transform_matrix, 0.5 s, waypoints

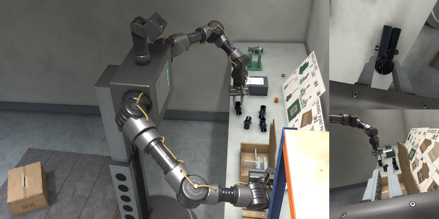R 588 -155 250, -8 100 0, 100 8 0, 14. L 441 502 44, 0 0 -100, -97 -22 0, 32. Base. Camera 529 -1276 1394, -24 75 -62, 97 24 -7
right matrix: 0.000 0.997 -0.077 0.588 -0.002 0.077 0.997 -0.155 1.000 0.000 0.002 0.250; gripper: 0.014
left matrix: 0.222 -0.975 0.000 0.441 -0.975 -0.222 -0.001 0.502 0.001 0.001 -1.000 0.044; gripper: 0.032
base: 0.000 0.000 0.000

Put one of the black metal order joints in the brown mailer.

left matrix: 0.231 -0.973 0.001 0.447 -0.973 -0.231 0.000 0.468 0.000 -0.001 -1.000 0.111; gripper: 0.000
base: 0.000 0.000 -0.001
